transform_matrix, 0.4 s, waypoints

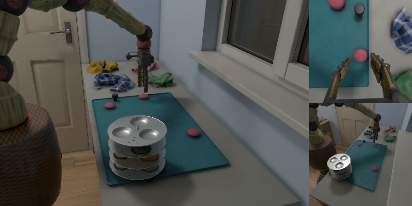R 692 228 76, 0 0 -100, 21 98 0, 66. Base. Camera 94 -964 617, 44 79 -43, 88 -48 3
matrix: -0.979 0.206 0.005 0.692 0.206 0.979 -0.004 0.228 -0.005 -0.003 -1.000 0.076; gripper: 0.066
base: 0.000 0.000 0.000

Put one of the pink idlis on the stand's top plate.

matrix: -0.978 0.206 0.005 0.692 0.206 0.978 -0.004 0.228 -0.006 -0.003 -1.000 0.050
